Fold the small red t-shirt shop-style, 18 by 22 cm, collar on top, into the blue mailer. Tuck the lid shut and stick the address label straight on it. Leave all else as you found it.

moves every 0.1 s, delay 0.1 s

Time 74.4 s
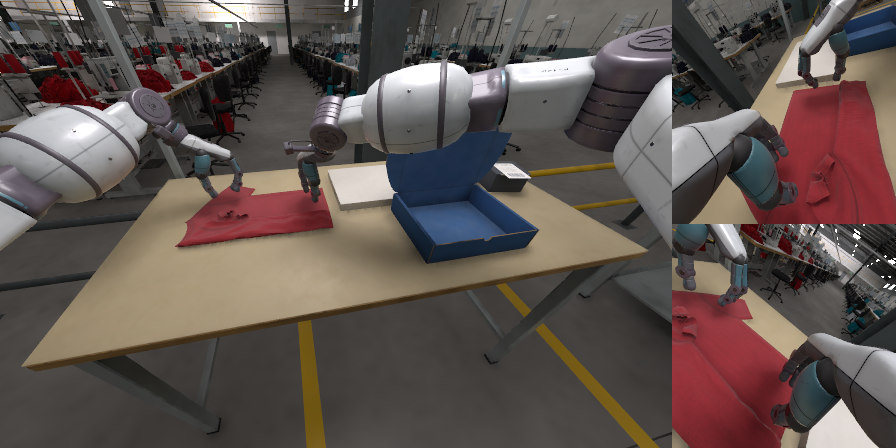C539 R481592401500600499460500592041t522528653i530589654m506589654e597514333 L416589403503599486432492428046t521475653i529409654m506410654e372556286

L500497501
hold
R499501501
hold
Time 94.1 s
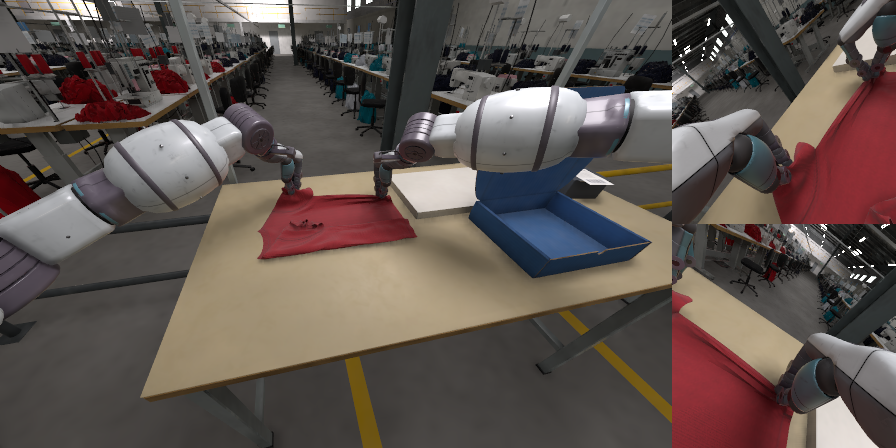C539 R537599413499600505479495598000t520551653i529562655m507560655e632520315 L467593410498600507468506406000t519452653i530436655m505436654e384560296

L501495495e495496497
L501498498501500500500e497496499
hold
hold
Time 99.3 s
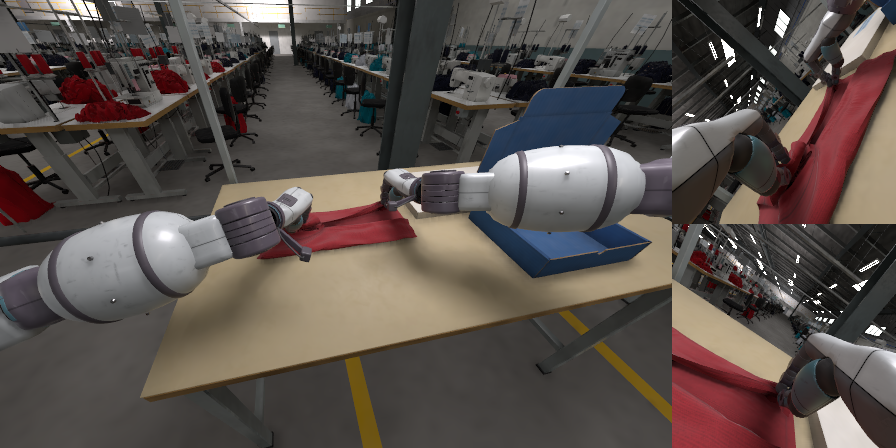C539 R540601400491591539481460589000t520549652i528568654m506569653e649532301 L477597371490587548465542416003t520453652i530430655m506428654e367575275

R500498499493500498500i501508500m500507501e497494503 L500498498495500499500t501510501i500490499m500493500
R500499499493500498500t500497500m500505500 L500498498495500499500i500498500
R500499499494500499500 L501499498495500499500t500499500
R500498500494500499500 L501498498495500498500
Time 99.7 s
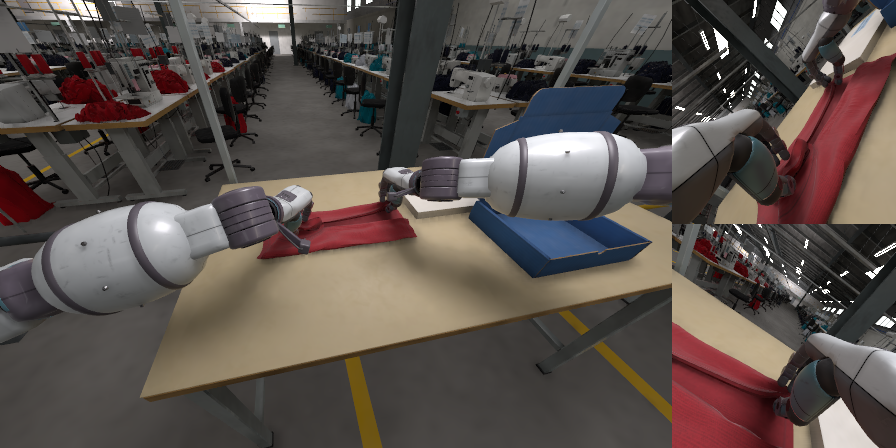C539 R540600399494595530480469593021t521537653i529579655m506578654e648529302 L477597370491591541466536413028t522466653i530418655m506418654e367573276

R500498499493500499500 L501498498495500498500m500500501
R500498497492501498500 L500499497494500499500
R501499496492501498500 L500499495493500499500
R501500495492500498500 L500499493492500498500
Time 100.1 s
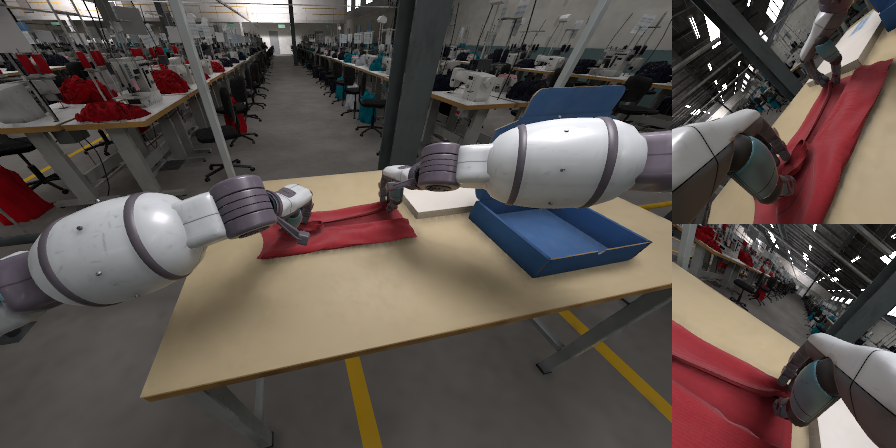C539 R540600398496598521480479596022t521537653i529579655m506579654e646526303 L477596368493594534466530411026t522465653i530419655m506418655e367571277

R501499494491500499500 L501499493492500498500e500491503
R501499494491500498500 L501500493492500498500
R501499495491500498500 L501499493492500498500
R501500495491500498500 L501500494492500498500
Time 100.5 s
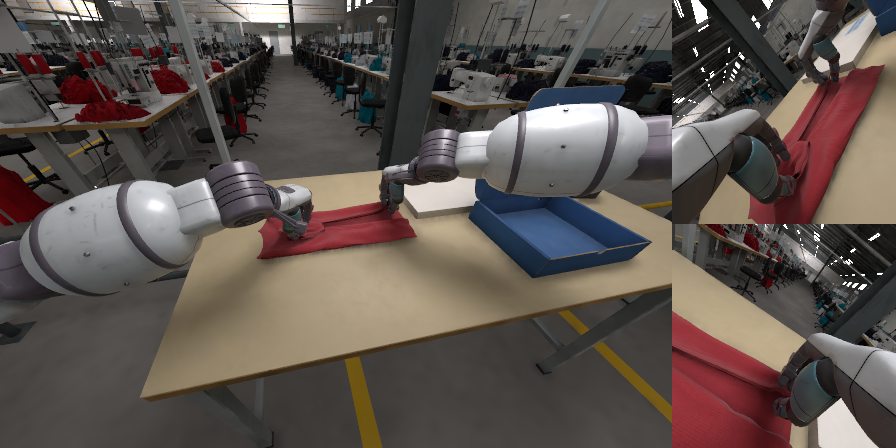C539 R541600395498600509479491597022t521537653i529579655m506579654e645522305 L477596365496597523467521408026t522465653i530419655m506418655e367568278

R501500494491500498500 L501499494492500499500
R501500494492500498500 L501499494491500499500
R501498495493500499500 L501498494492500498500
R502492494 L501492495493500498500
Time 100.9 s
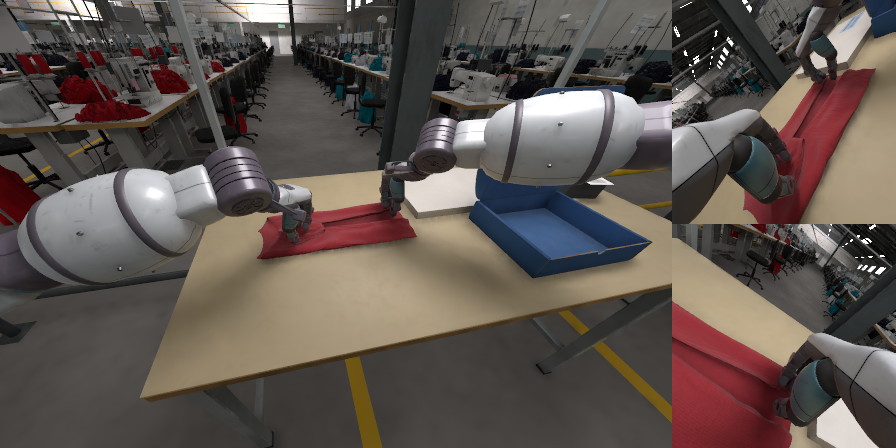C539 R542600392501600497479503598022t521537653i529579655m506579654e642519306 L478596362498599511467510406026t522465653i530419655m506418655e368566279

R503485494500500500500 L500484497495500499500
R503481494502500500500 L501478498496500500500
R503481494503500501500e508500491 L501478498496500499500e502484506
R503482494503500501500 L501479498496500499500
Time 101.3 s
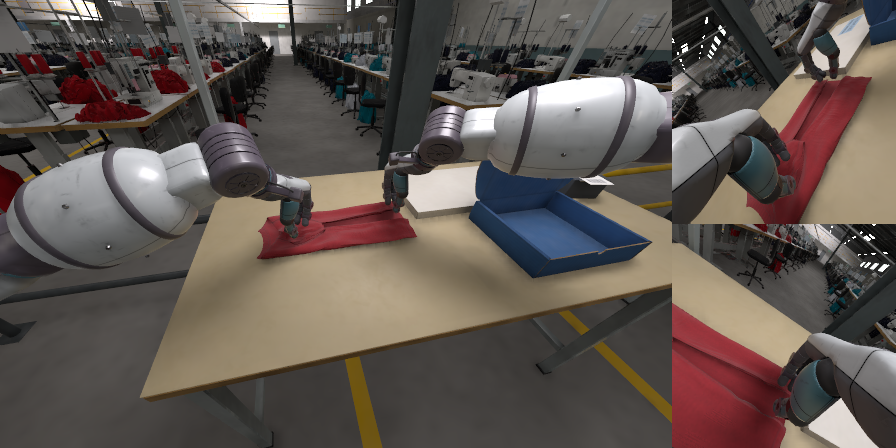C539 R543594390501600497479504598022t521537653i529579655m506579654e644517304 L478589360499600505467504406026t522465653i530419655m506418655e368563281

R503484495503500501500 L500481498496500499500
R501489497502500500500 L500488498
L500495500
hold
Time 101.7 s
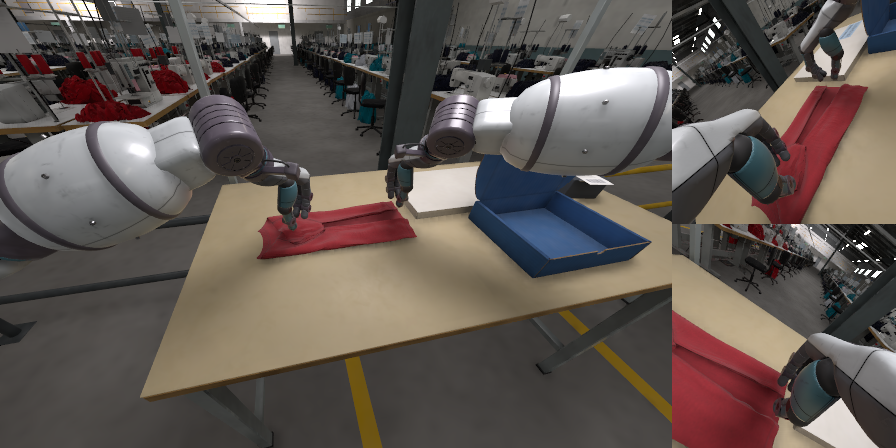C539 R543588388500600500479500598022t521537653i529579655m506579654e647517301 L478583359500600500467500405026t522465653i530419655m506418655e369558283

R500501500
hold
hold
R511494494500498500500 L510499504500504500500t500503500i500497500m500497500
R522488488500496500500 L519499509500509500500t500506500i500494500m500494500
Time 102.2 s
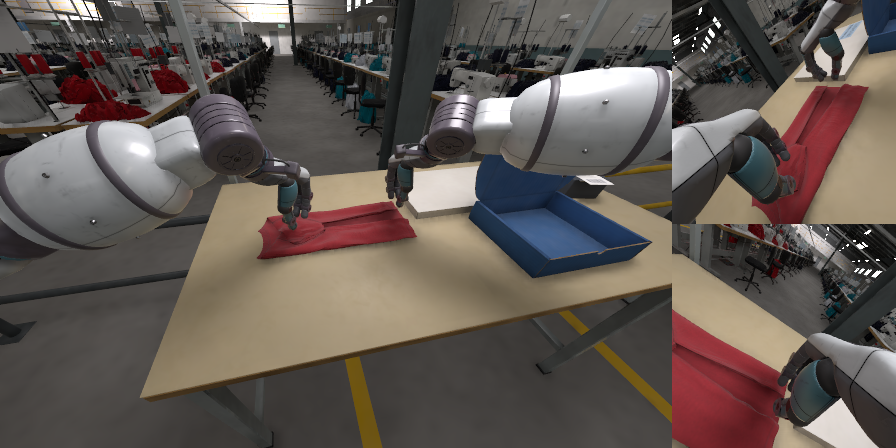C539 R544588388500600500479500598022t521537653i529579655m506579654e647517301 L479583359500600500467500405026t522465653i530419655m506418655e369558283

R529485485500495500500 L525499511500512501500
R529485485500495500500 L526498511500512501500
R528486484499495500500 L524499511500511500500e517498515
R527485485499495500500 L523499512500511499500t500501500e516498514
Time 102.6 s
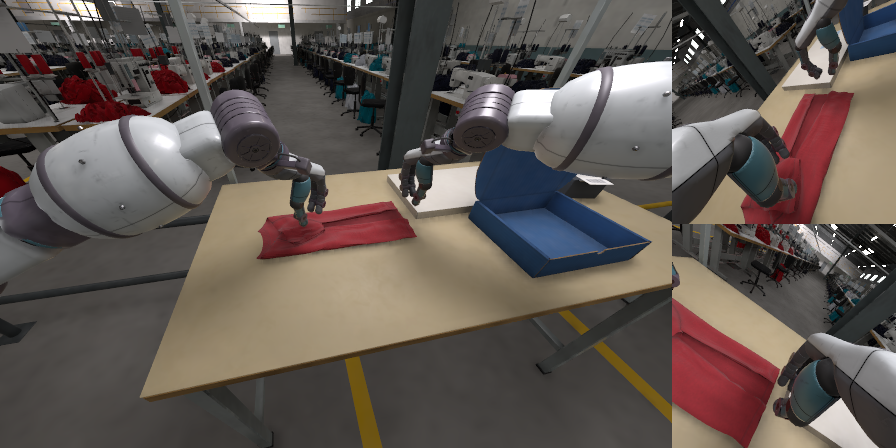C539 R554583383500600501473500596022t521537653i529579655m506579654e655519290 L487583363499600500454500411037t522471653i530413655m506413655e375558289

R527485485500495500500 L523499511500512499500
R527486485500495500500 L524499511500512500500
R528486485499496500500 L525498511501511500500
R528486485499496500500 L525499511501511500500
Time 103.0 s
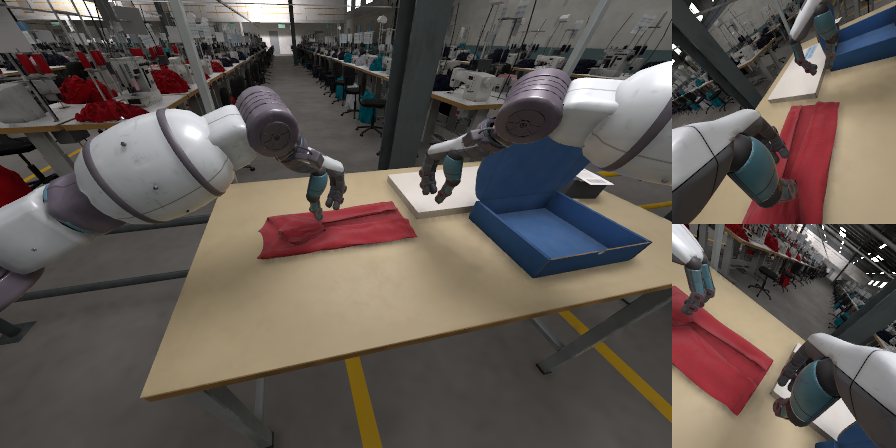C539 R565577376500600501466499594022t521537653i529579655m506579654e664524278 L497582368500600499440499420038t522471653i530413655m506412655e383558295

R523489486499496500500 L527501511500512500500
R518493487500495500500 L531503512500514500500e527500517
R516494487500496500500 L533504512500514500500e528499517
R516495487499496500500 L534504512500514500500e529500516
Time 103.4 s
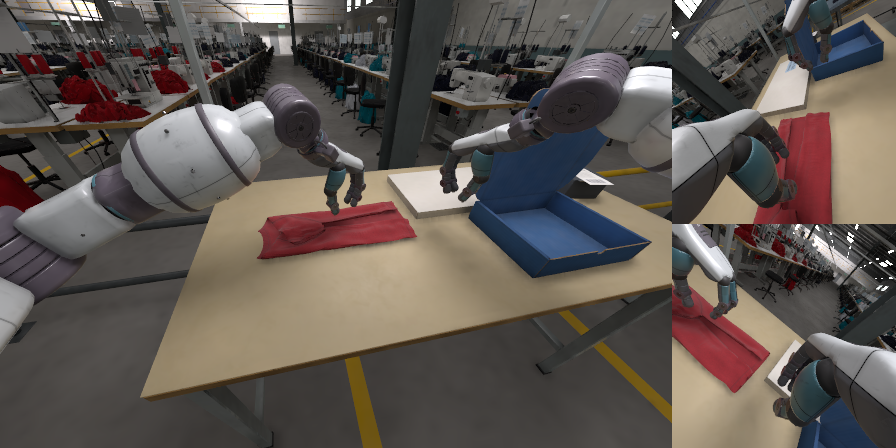C539 R575572371500600500460500592022t521537653i529579655m506579654e669530268 L509583373499600500426499432038t522471653i530413655m506412655e393558302

R516494487499496500500 L534504511500514500500
R516494487500496500500 L534504512500514500500
R516494487500496500500 L533504512500513500500
R516494487499496500500 L533504512500513500500
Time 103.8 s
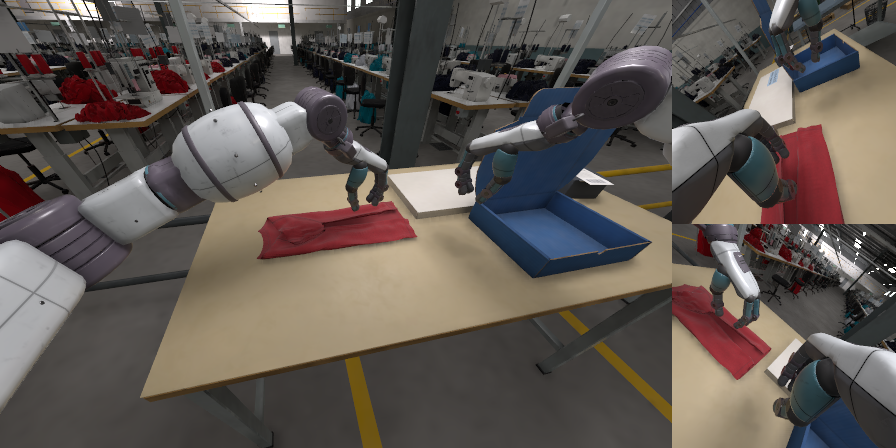C539 R581570365500600500455500589022t521537653i529579655m506579654e672535260 L523584378498600499414498449038t522471653i530413655m506412655e406559309

R516494487499496500500 L533504511501514500500
R516494487500496500500 L534504511500514500500e538498512
R516494487500496500500 L534504511500514500500e539497511
R516495487500497500500 L532505511500513500500e539498509
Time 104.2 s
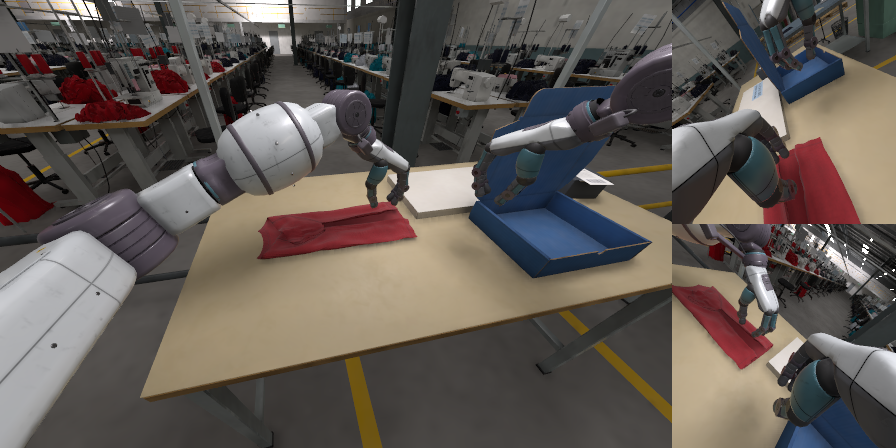C539 R588567360500600500450500586022t521537653i529579655m506579654e674540253 L537586382498600499406498467038t522471653i530413655m506412655e422559315

R513497488499498500500 L527515508501508500500e530505505
R509499490 L520522506e519509502
R504500494 L510519502
R501500498500500500500
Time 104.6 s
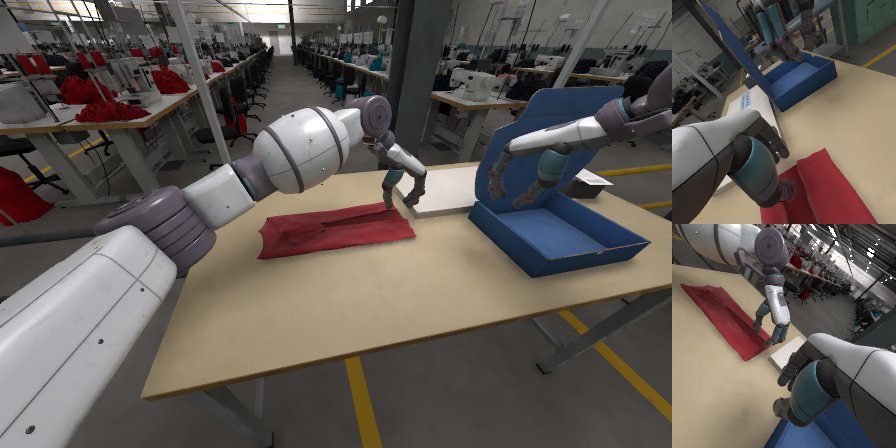C539 R593566355500600500447500585022t521537653i529579655m506579654e675545248 L548592386498600500402497479038t522471653i530413655m506412655e435560318

L500500500500500499500
hold
L500500500
hold
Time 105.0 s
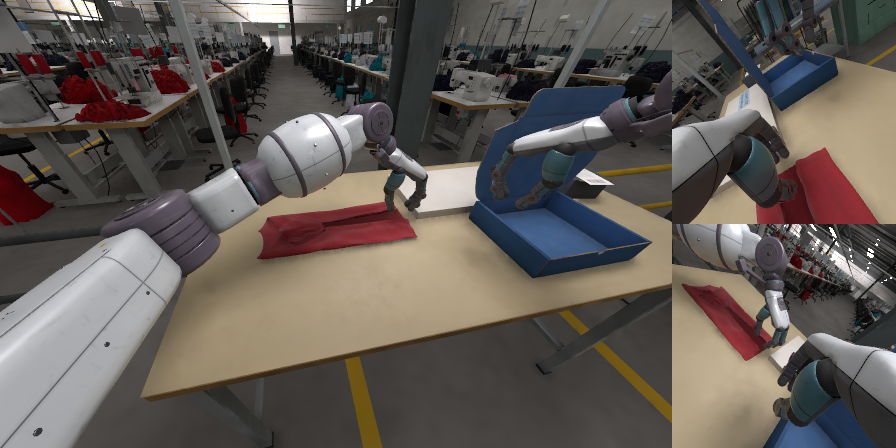C539 R594566354500600500447500585022t521537653i529579655m506579654e676546247 L549593386498600500402498479038t522471653i530413655m506412655e436561318

L500502501
L501504502
L501505503
L501505503
L501506503
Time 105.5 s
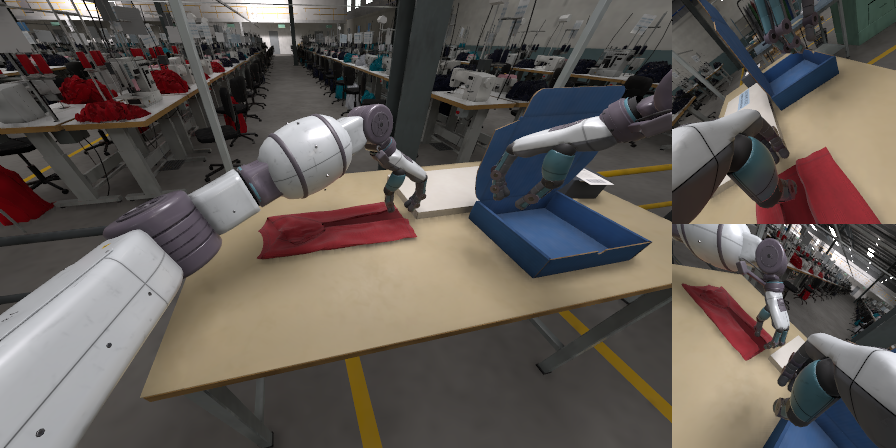C539 R594566354500600500447500585022t521537653i529579655m506579654e676546247 L549594387498600500402498479038t522471653i530413655m506412655e436562318

L501506503
L501505503
L501505503
L501505502
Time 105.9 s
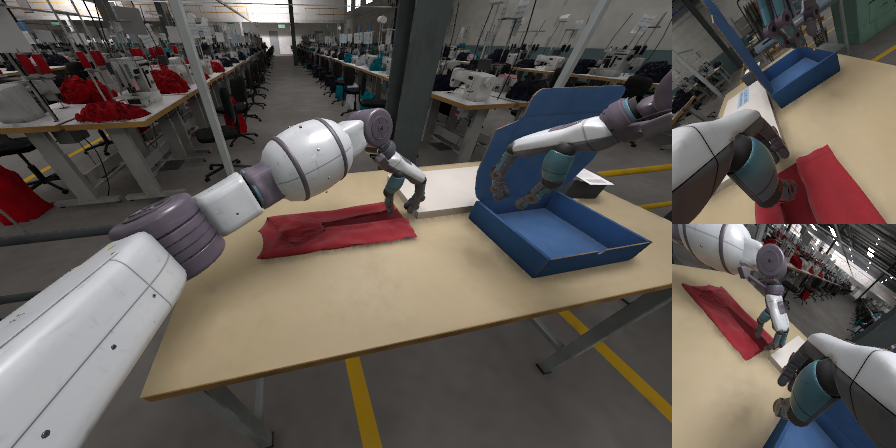C539 R594566354500600500447500585022t521537653i529579655m506579654e676546247 L550597388498600500402498479038t522471653i530413655m506412655e437563318

L501506501
L501506500
L500506500
L500505500
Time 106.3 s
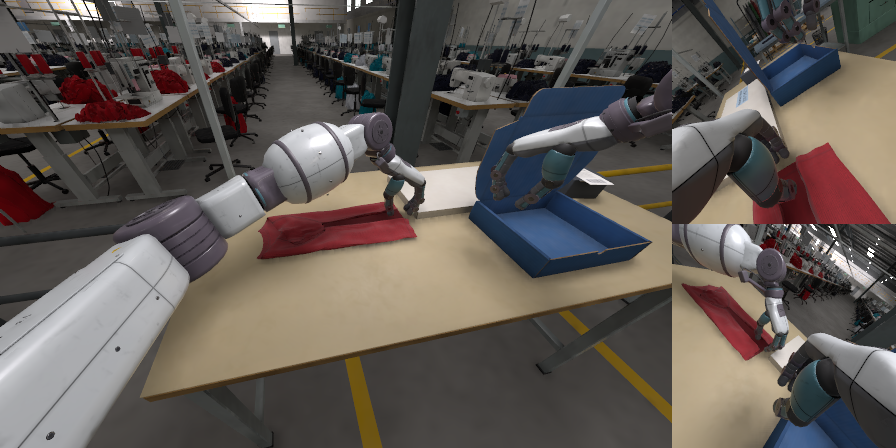C539 R594566354500600500447500585022t521537653i529579655m506579654e676546247 L550599389498600500402498479038t522471653i530413655m506412655e438564317

L500506500
L500506500
L500506500
L500505500
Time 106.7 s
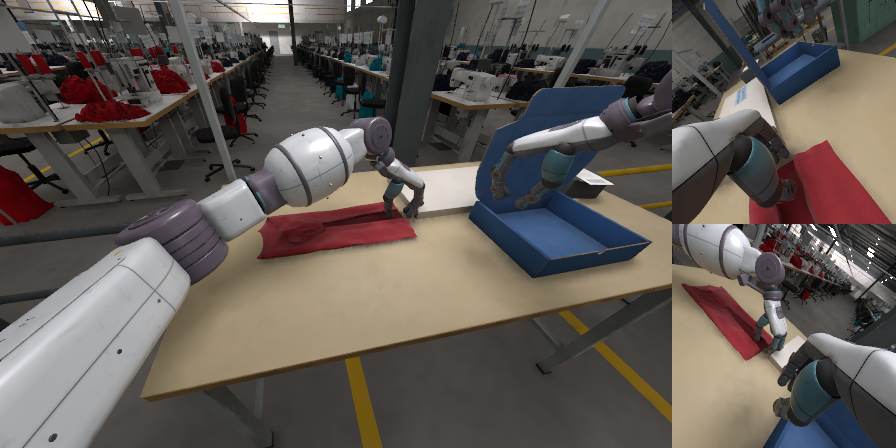C539 R594566354500600500447500585022t521537653i529579655m506579654e676546247 L550601389498600500402498479038t522471653i530413655m506413655e438565317

hold
Lm500499500
hold
hold
L500501500
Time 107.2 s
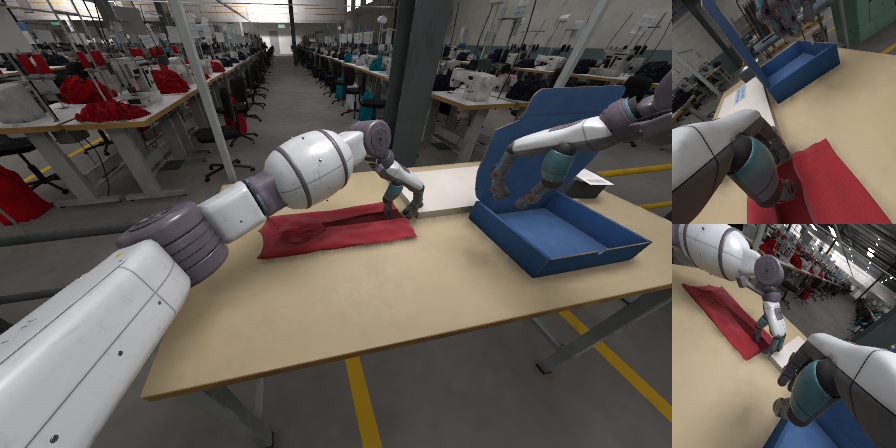C539 R594566354500600500447500585022t521537653i529579655m506579654e676546247 L550603389499600500402498479038t522471653i530413655m506413655e438566317

L500502500
L500503500
L500503500
L500503500
L500503500
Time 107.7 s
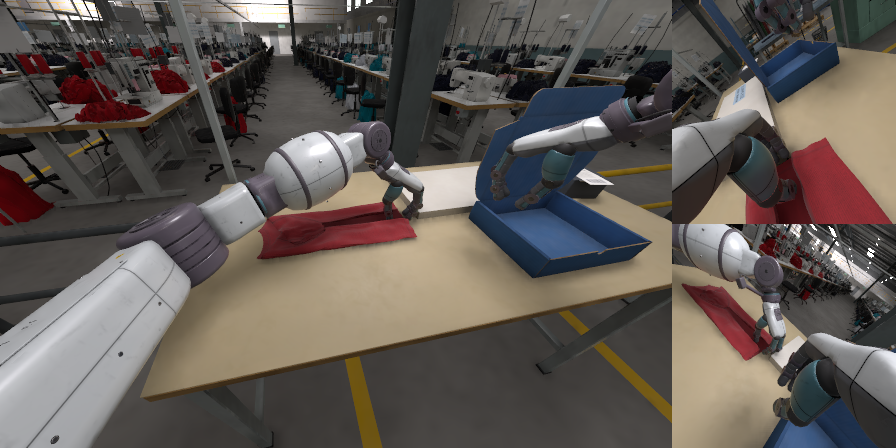C539 R594566354500600500447500585022t521537653i529579655m506579654e676546247 L550603389499600500402499479038t522471653i530413655m506413655e438567317

hold
L500502500
hold
L500503500m500499499
Li500500499
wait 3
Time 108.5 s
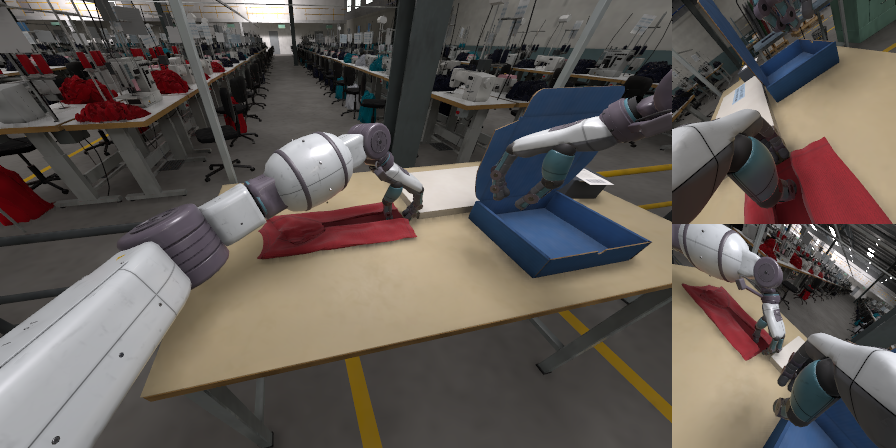C539 R594566354500600500447500585022t521537653i529579655m506579654e676546247 L550604389498600500402498479038t521471653i530413654m506412654e438567317

Lm499500501
L501503500500500501500
L501504500500500502500
hold
Li500500501m501500500
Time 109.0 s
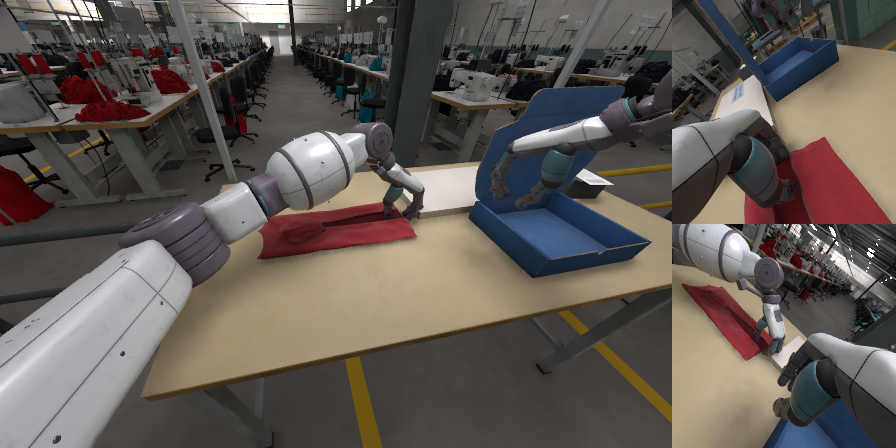C539 R594566354500600500447500585022t521537653i529579655m506579654e676546247 L550604389497600500402497479038t521471653i530413654m505413654e439566317

hold
Li500499501
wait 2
L499504500t500497500i500503500m500503500
L498504500t500495500i500504500m500505500
L496504500
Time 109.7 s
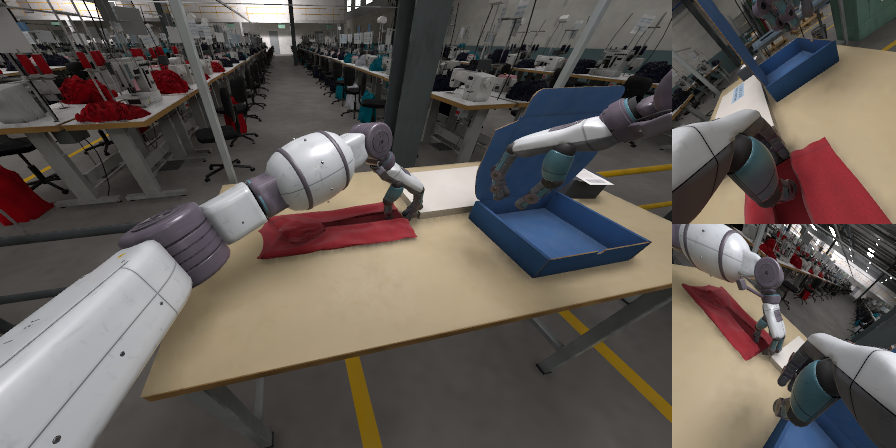C539 R594566354500600500447500585022t521537653i529579655m506579654e676546247 L550604389497600500402497479036t521470653i530414655m506414654e438567317

L495504500t500496500i500505500m500505500
L495504500t500496500i500505500m500505500
L496504500t500496500i500506500m500505500
L495504499t500496500i500506500m500505500
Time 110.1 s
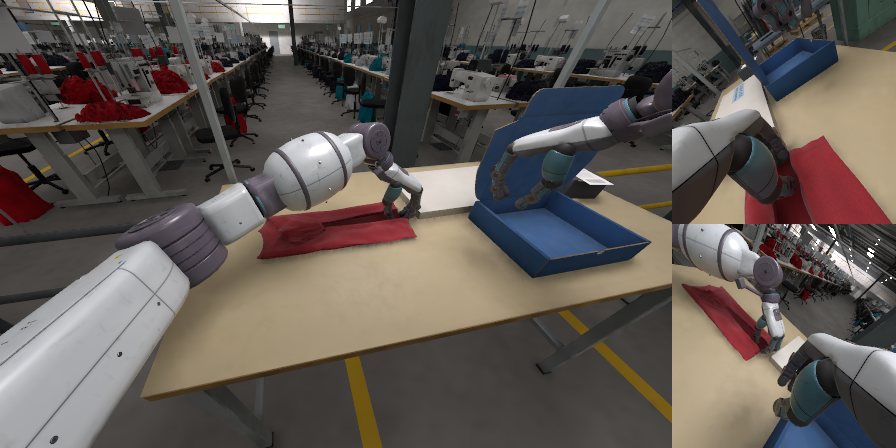C539 R594566354500600500447500585022t521537653i529579655m506579654e676546247 L549604389497600500402497479026t521465653i530417655m506421654e437567317

L495504499t500496500i500507499m500505500
L495504500t500496500i500507499m500505500
L495504500t500496500i500507499m500505500
L495503500t500496500i500505500m500505500
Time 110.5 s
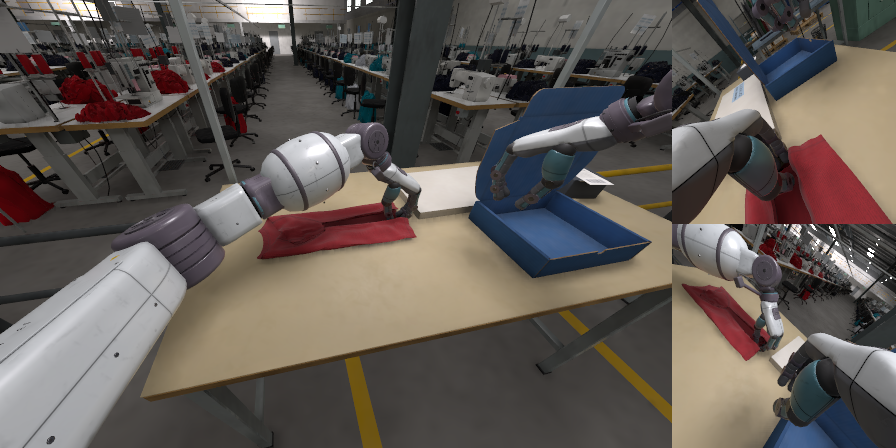C539 R594566354500600500447500585022t521537653i529579655m506579654e676546247 L547604388497600500402497479014t522460653i530423654m506426655e436567317

L495503500t500497500i500504500m500505500
L496504500t499497500i500505500m500505500
L496504499t499497500i500505500m500505500
L495504499t499497501i500506500m500505500
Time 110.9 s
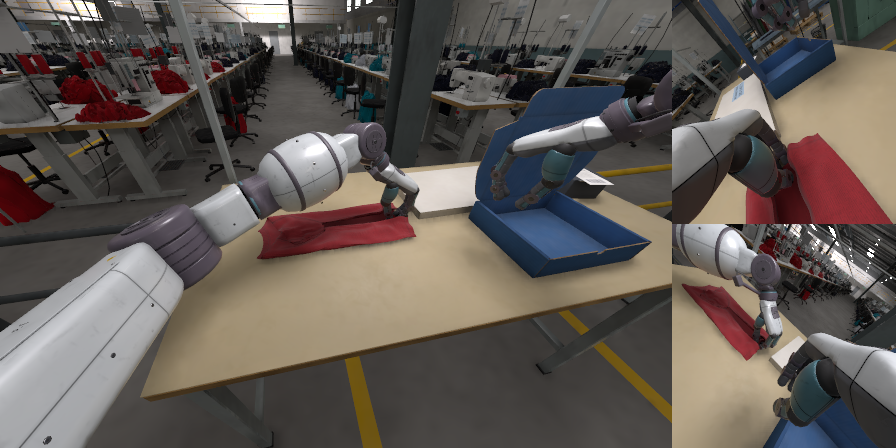C539 R594566354500600500447500585022t521537653i529579655m506579654e676546247 L546604388497600500402497479005t522455653i529428655m506432655e435567316

L495504500t500496500i500506499m500506499
L496504500t500496500i500507499m500506499
Lt500495500i500507500
Lt500497500
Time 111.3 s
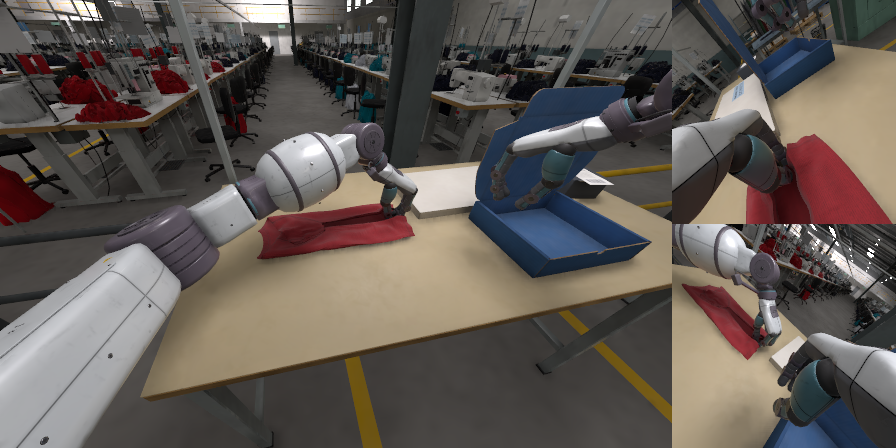C539 R594566354500600500447500585022t521537653i529579655m506579654e676546247 L545604388497600500402497479000t521452654i530433655m506437655e434567316

Lt500497499i500504499m500502499
L498504500t501485495i500511496m500507497
Lt503474490i499518493m501510495
Lt504466486i499523490m501513494
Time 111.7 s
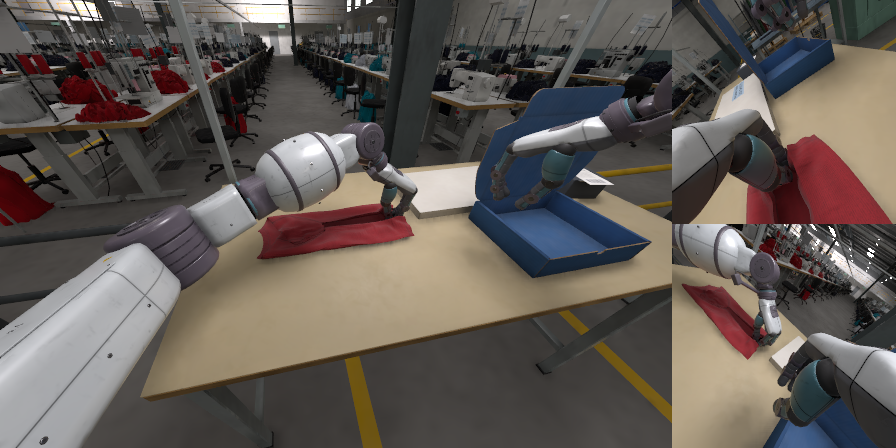C539 R594566354500600500447500585022t521537653i529579655m506579654e676546247 L545604388497600500402497479000t521452654i530434656m505438655e433567316

hold
hold
hold
Lm503510494
Li502523490
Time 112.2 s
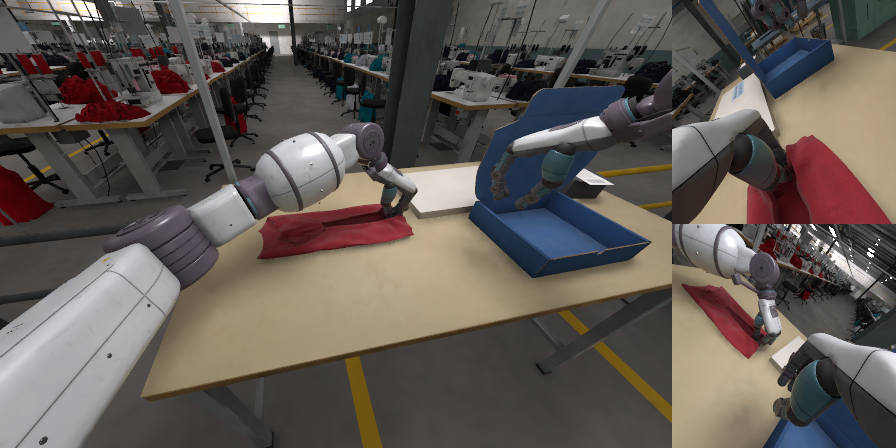C539 R594566354500600500447500585022t521537653i529579655m506579654e676546247 L545604388497600500402497479000t520451654i527434655m504439655e433567316

hold
hold
hold
Lt504468486
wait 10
L500500500
L499497500500500499500
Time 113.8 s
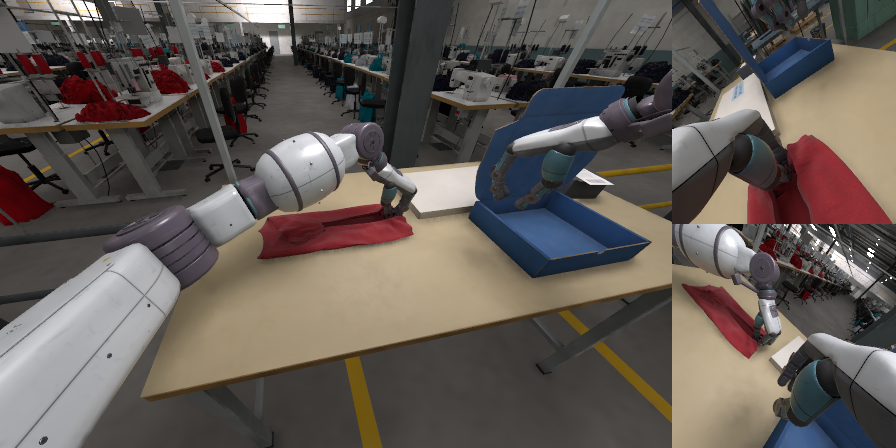C539 R594566354500600500447500585022t521537653i529579655m506579654e676546247 L545604388497600500402497479000t521450654i530435656m505439655e433567316

L497494500500500498500
L495492500500500497500
L495489499500500497500
L496489499500500497500
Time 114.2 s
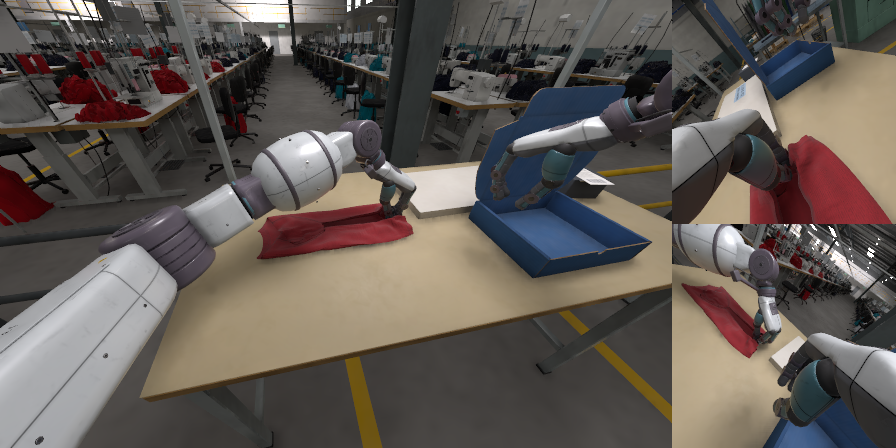C539 R594566354500600500447500585022t521537653i529579655m506579654e676546247 L544602387499600500402499479000t521450654i530434656m505439655e432568315

L497489499500501497500
L497489499500501497500
L496488499500500497500
L492486499501500497500
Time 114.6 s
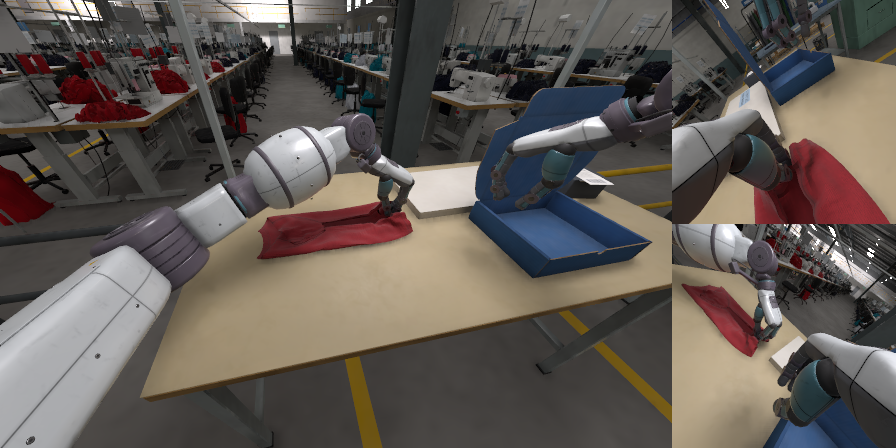C539 R594566354500600500447500585022t521537653i529579655m506579654e676546247 L542597387503600500402503480000t521450653i530434656m505439655e429568315

L488484498501500496500
L486482497501500496500
L486482497501500496500e483497496
L487482497500500496500e484497496
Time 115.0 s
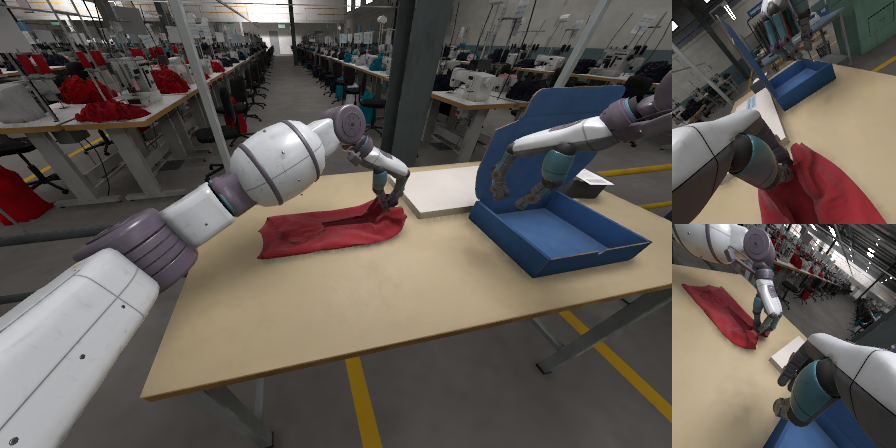C539 R594566354500600500447500585022t521537653i529579655m506579654e676546247 L538591386508600502402508480000t521450653i530434656m505439655e424568314

L487482498500500495500e485499496
L486483498500500495500
L487484497501500496500
L491489498
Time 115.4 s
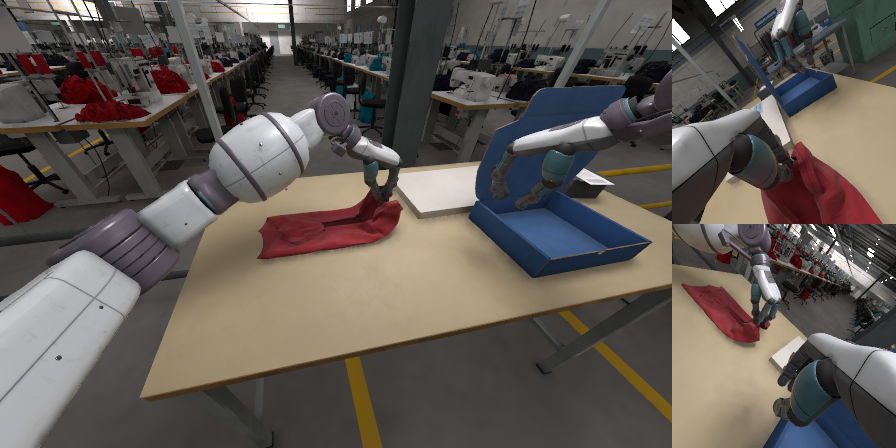C539 R594566354500600500447500585022t521537653i529579655m506579654e676546247 L533583385515599503403515480000t521450653i530434656m505439655e417567312

hold
hold
hold
hold
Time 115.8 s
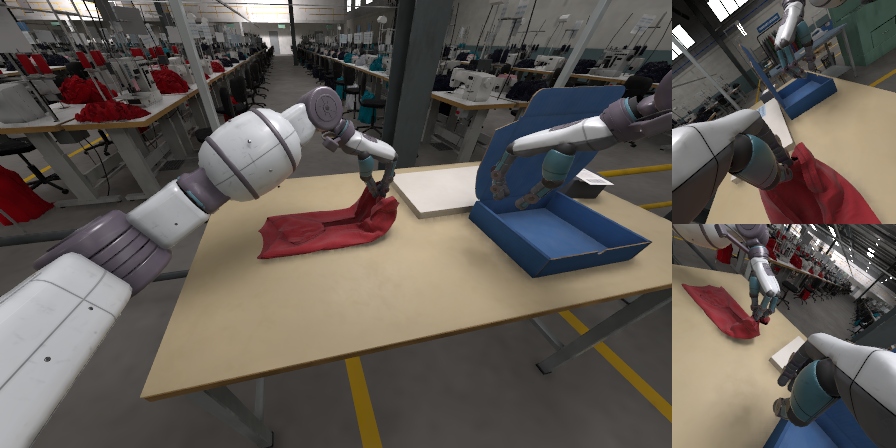C539 R594565354500600500447500585022t521537653i529579655m506579654e676546247 L531580385516599503404517480000t521450653i530434656m505439655e415567311

hold
hold
hold
hold
hold
